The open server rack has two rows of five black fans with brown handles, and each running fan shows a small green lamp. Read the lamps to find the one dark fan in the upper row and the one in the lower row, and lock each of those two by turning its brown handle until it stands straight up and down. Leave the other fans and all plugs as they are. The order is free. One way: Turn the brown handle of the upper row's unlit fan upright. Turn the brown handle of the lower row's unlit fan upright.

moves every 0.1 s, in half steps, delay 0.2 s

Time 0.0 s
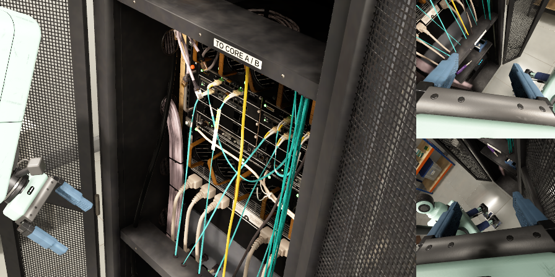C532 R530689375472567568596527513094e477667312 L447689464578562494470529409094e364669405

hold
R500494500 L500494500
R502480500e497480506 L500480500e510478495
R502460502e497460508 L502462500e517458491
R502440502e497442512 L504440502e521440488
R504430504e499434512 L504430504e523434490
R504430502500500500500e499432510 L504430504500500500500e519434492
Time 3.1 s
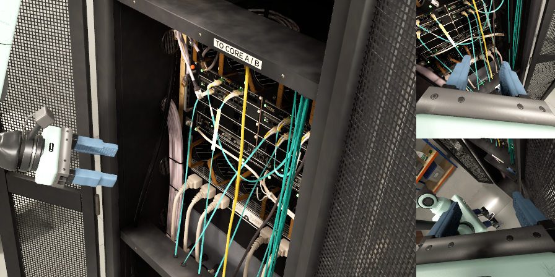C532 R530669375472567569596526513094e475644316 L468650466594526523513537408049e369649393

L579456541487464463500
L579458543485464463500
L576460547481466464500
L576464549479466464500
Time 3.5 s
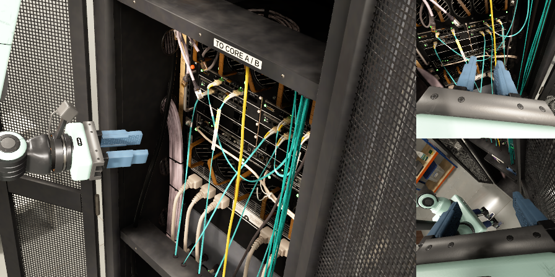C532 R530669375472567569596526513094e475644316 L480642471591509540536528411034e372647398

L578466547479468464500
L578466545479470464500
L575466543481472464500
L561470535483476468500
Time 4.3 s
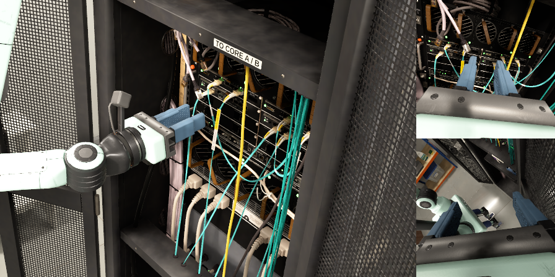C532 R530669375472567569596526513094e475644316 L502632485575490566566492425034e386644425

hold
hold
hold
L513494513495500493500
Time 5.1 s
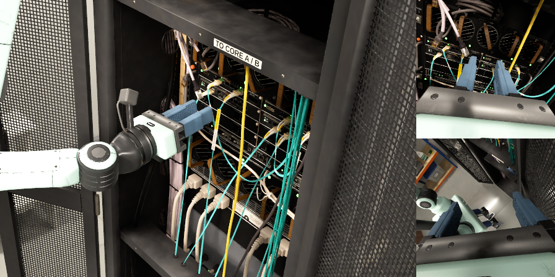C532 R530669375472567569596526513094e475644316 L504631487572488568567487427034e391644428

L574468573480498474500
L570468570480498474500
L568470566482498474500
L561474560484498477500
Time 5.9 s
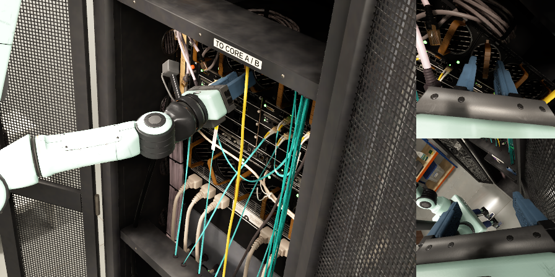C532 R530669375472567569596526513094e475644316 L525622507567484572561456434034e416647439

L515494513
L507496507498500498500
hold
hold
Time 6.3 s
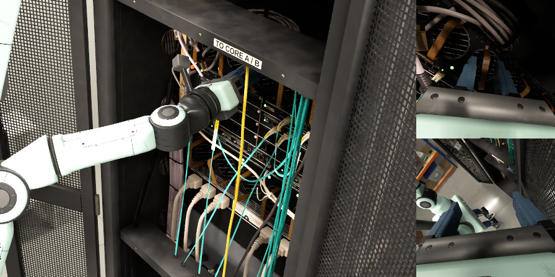C532 R530669375472567569596526513094e475644316 L529620510566483574559450436034e423649441

L500498500500500500466
hold
hold
hold
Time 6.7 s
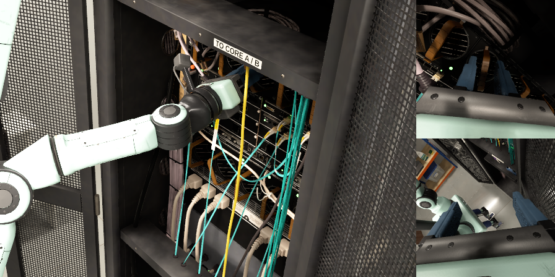C532 R530669375472567569596526513094e475644316 L529620511566483574558450436029e423650441

L504498496502502500500
L504496496509502507500
L504496496517502516500
L507496495528502525500
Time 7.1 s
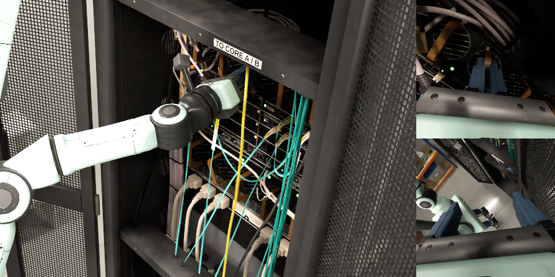C532 R530669375472567569596526513094e475644316 L529620511565483574559450437011e423650441

L507496495533502531500
L507496495537502533500
L507496495537502533500
L507496495537500535500
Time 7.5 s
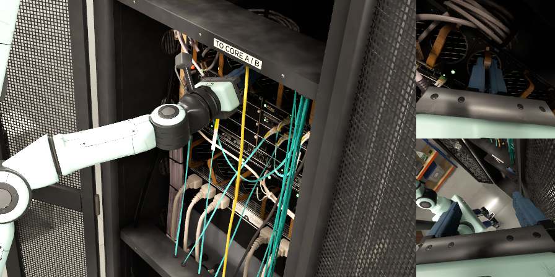C532 R530669375472567569596526513094e475644316 L529620511567482572562460433011e423650441

L507498495537500535500
L507498495533500531500
L507498495528500527500
L504498496521502518500
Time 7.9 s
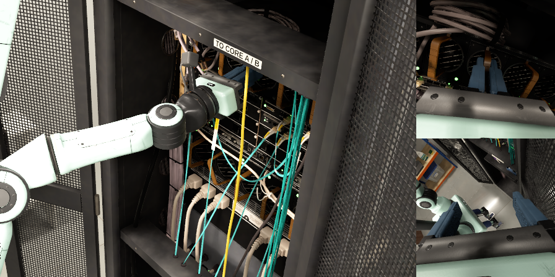C532 R530669375472567569596526513094e475644316 L530620510571480568567488427011e422649441

hold
hold
hold
hold
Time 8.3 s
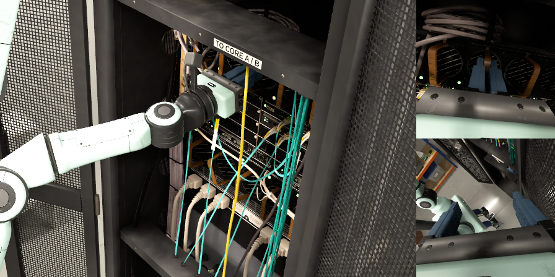C532 R530669375472567569596526513094e475644316 L530620510572480566567501426011e421649441

hold
L502498498502500502523
L498498498498500498500
L489500489496500498500
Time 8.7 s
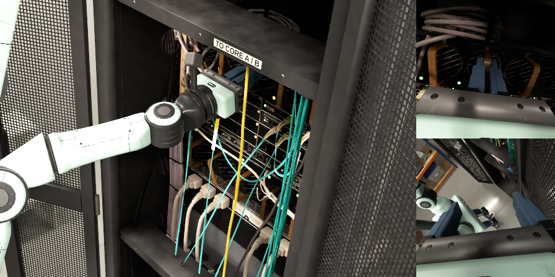C532 R530669375472567569596526513094e475644316 L530620510573480566567501426011e421649441

L472506479
L447508459
L427510439
L411514420
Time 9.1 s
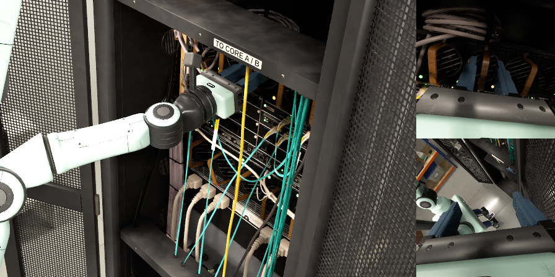C532 R530669375472567569596527513094e475644316 L529620509572480566567500426034e420648441

L399522411
L395546418493500507500
L395572433487500515500
L409602462480500520500
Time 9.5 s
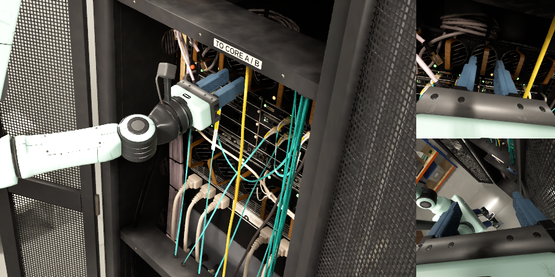C532 R530669375472567569596527513094e475644316 L517621498572480566567500426034e405645435

L425626489478500524500
L442644515476500526500
L455652530476500526500
L462654539476500526500
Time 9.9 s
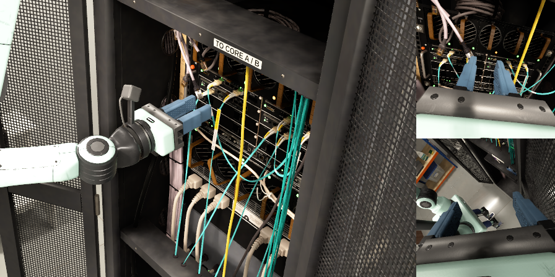C532 R530669375472567569596526513094e475644316 L502634490574491567567500426034e388644427

L466654543478500526500
L466648541478500526500
L468642539478500524500
L473618534480500520500
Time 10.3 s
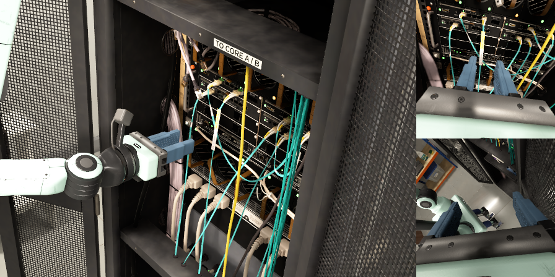C532 R530669375472567569596526513094e475644316 L496657495574509567567500426034e385645425

L480592526485500515500
L487558515491500509500
hold
hold
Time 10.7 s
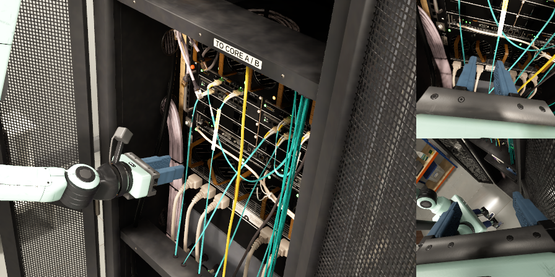C532 R530669375472567569596526513094e475644316 L492674500572523566567500426034e386645427

hold
hold
hold
L515508511490500497500
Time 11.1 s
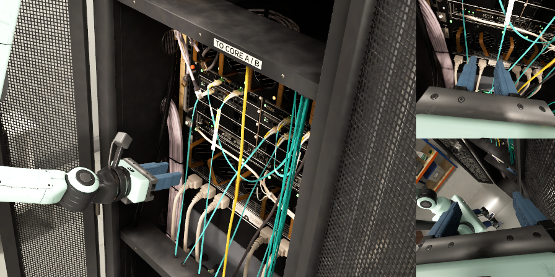C532 R530669375472567569596526513094e475644316 L491680502571527565567500426034e386645427

L530516525479502492500
L550528543467504489500
L563536556461506487500
L571540562457506486500
L573540565455506484500
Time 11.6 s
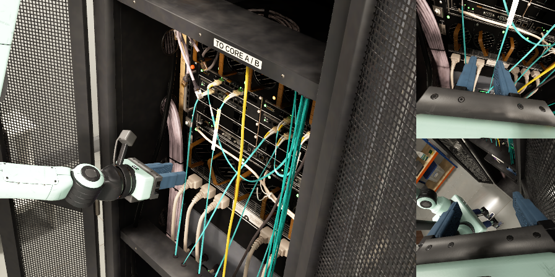C532 R530669375472567569596526513094e475644316 L494682504572530562567492426034e390645430

L571538560455504484500
L567536558457504484500
L562532550461504487500
L552528545465504489500
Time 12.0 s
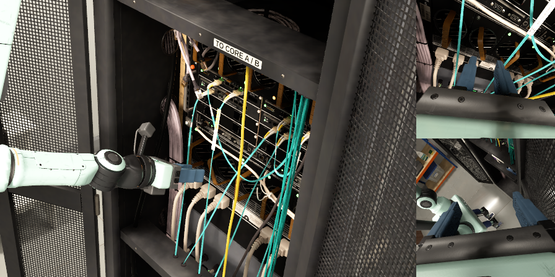C532 R530669375472567569596526513094e475644316 L503687513576537553563473428034e403646438

L541522536471504489500
L532516527479502492500
L521510518486502495500
L513506511
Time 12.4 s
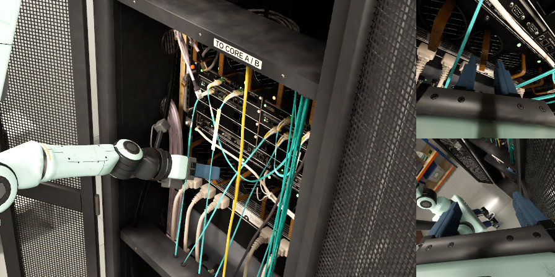C532 R530669375472567569596526513094e475644316 L513693521581542542559452435034e415650445

hold
L504500504
hold
L502500500500500500466
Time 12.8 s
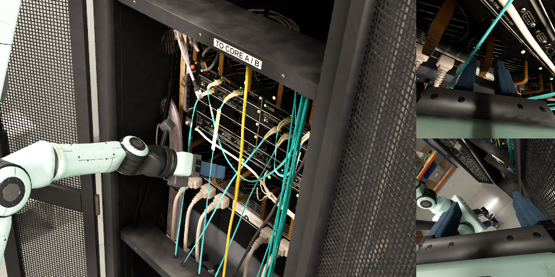C532 R530669375472567569596526513094e475644316 L516694524582542539557447437034e418652447

hold
hold
hold
L502502500502500502500
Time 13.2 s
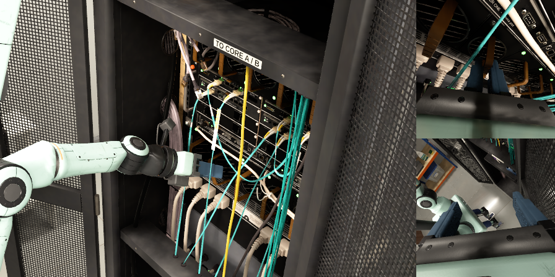C532 R530669375472567569596526513094e475644316 L516694524582542539557447438015e418652448

L502502500509500509500
L500502500519500516500
L500502500528500525500
L504500502533500531500
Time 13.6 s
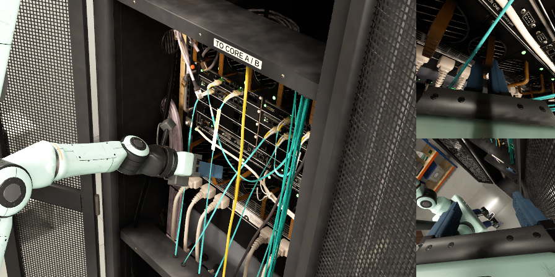C532 R530669375472567569596526513094e475644316 L516694524581543540558449437011e419652447

L504502502537500533500
L504502502539500536500
L504502504539500536500
L504502504539500536500
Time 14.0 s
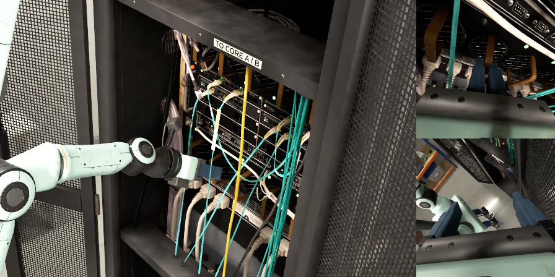C532 R530669375472567569596526513094e475644316 L516694524574547548565470430011e421650444

L504502504535500533500
L504502504530500529500
L504502502520500520500
hold
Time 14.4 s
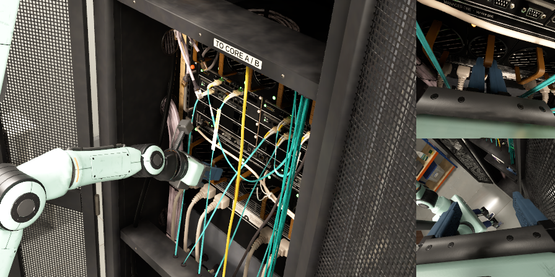C532 R530669375472567569596526513094e475644316 L515694524565550557568495427011e427649437

L504502502
hold
hold
L504502502504502504523
L502500500498502500500
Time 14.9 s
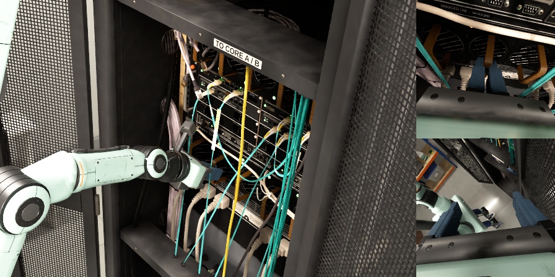C532 R529669375472567569596526513094e475644316 L515694524563550560568501427011e430648435

L491496493496500498500
L476488480
L455480460e459474460
L439472442e441466443
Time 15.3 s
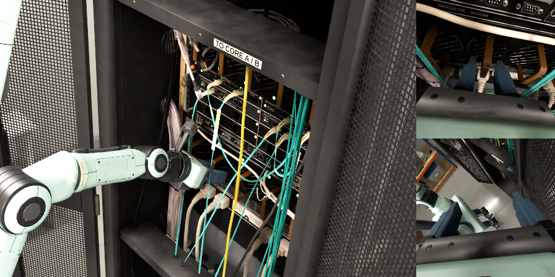C532 R530669375472567569596527513094e475644316 L516694524564550559568500426034e429649435

L429470436e431466436
L427470435e427470437
L429474440e433474436
L429476440e438478430
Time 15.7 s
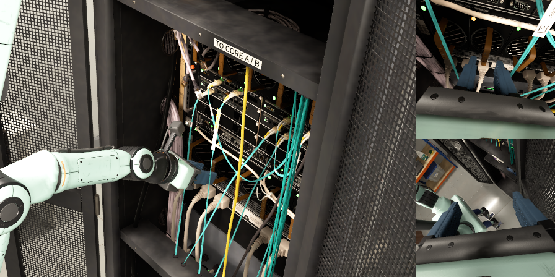C532 R530669375472567569596527513094e475644316 L508690517564550559568500426034e422644428

L429474438e445482421
L428472433500500500540e450486409
L420466429500500500540e455490394
L412462424500500500526e463496378
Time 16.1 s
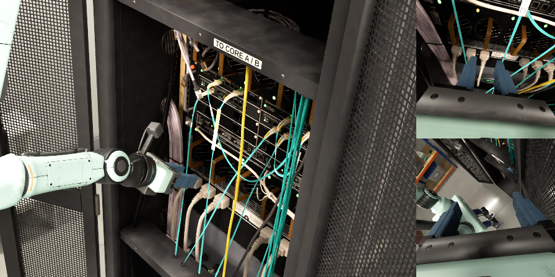C532 R530669375472567569596526513094e475644316 L499687509564550559568500426034e412640418

L422464431e474502383
L439470444e488506403
L461480464e498506434
hold
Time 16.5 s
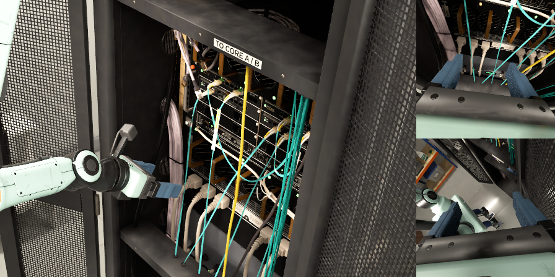C532 R530669375472567569596526513094e475644316 L487682498564550559568500426080e406639402

hold
L498500498
hold
hold
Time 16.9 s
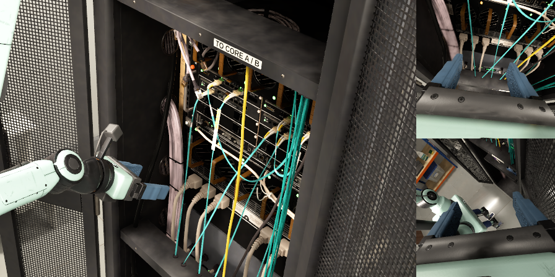C532 R530669375472567569596526513094e475644316 L480679492564550559568500426080e405640394

hold
hold
hold
hold
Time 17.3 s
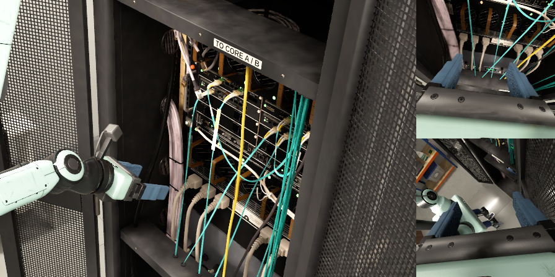C532 R530669375472567569596526513094e475644316 L480679492564550559568500426080e405640394

hold
hold
hold
hold
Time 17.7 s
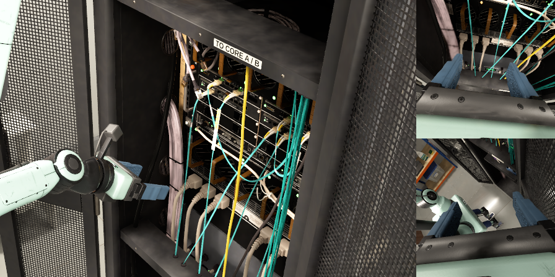C532 R530669375472567569596526513094e475644316 L480679492564550559568500426080e405640394

done
